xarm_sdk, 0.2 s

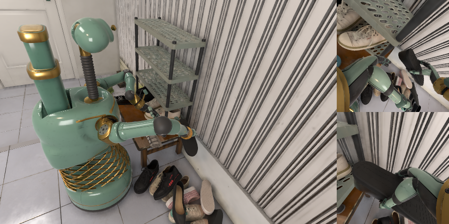R 491 -170 423, 3 55 -83, 97 -20 -10, 69, tips 11 1 106, 19 85 105, 4 82 106. L 357 -59 503, 29 -90 -32, -61 -43 67, 81, tips 13 18 99, 18 -97 100, 4 -98 101. Camera -5 -727 1150, 42 66 -62, 88 -47 9
right.set_servo_cartesian([490.8, -170.4, 423.0, -173.1, -32.8, 74.5])
right.set_gripper_position(730)
right.move_thumb(10.9, 1.4, 105.6)
right.move_index(18.8, 84.5, 105.0)
right.move_middle(4.0, 82.0, 106.5)
left.set_servo_cartesian([356.9, -59.3, 503.3, 115.7, -42.3, 0.0])
left.set_gripper_position(850)
left.move_thumb(12.6, 18.4, 99.2)
left.move_index(17.7, -97.3, 99.8)
left.move_middle(3.6, -98.0, 101.1)

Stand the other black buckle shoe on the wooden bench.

right.set_servo_cartesian([484.9, -167.3, 432.6, -165.7, -39.0, 66.7])
right.set_gripper_position(569)
right.move_thumb(14.0, 39.4, 102.6)
right.move_index(16.8, 61.5, 107.0)
right.move_middle(4.3, 61.4, 104.7)
left.set_servo_cartesian([361.1, -62.3, 489.5, 106.8, -40.2, 8.8])
left.move_thumb(12.2, 19.1, 99.3)
left.move_index(17.7, -97.3, 99.9)
left.move_middle(3.7, -98.0, 101.0)
